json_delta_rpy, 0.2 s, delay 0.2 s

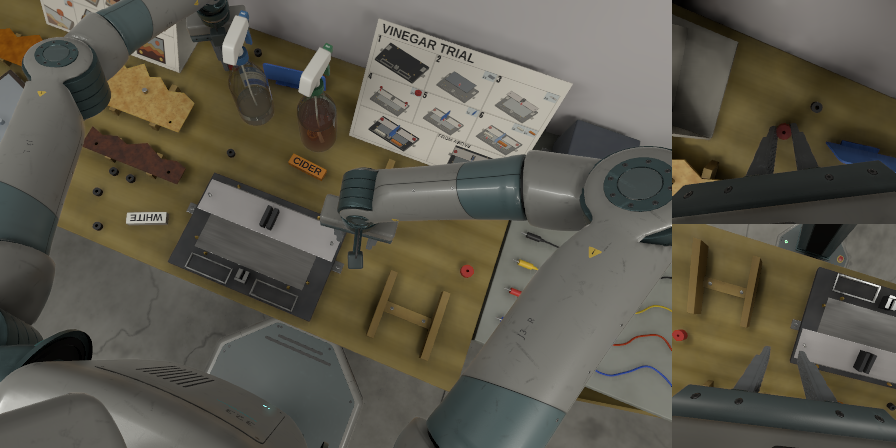R 454 -75 100, 0 1 -100, -12 99 1, 51. L 778 381 19, 1 0 -100, 50 -87 1, 25. Base. Camera 236 -123 974, 25 11 -96, 38 -92 0

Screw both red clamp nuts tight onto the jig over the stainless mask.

{"right": {"position": {"x": 10.6, "y": -51.8, "z": -1.2}, "rotation": {"roll": -0.2, "pitch": -0.1, "yaw": 2.1}}, "left": {"position": {"x": 0.0, "y": -0.7, "z": 0.2}, "grip": 0.00}}
